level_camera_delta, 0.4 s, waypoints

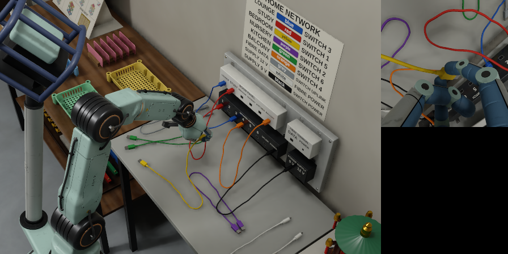R 44 1301 1278, 30 89 34, 58 -46 67, 20, tips 0 28 102, 13 1 144, -12 0 143. Base. Camera 1465, 0 70 72, 100 -1 0

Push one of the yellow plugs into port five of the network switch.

R628546558500524498485i481497490m521498489 B500500500
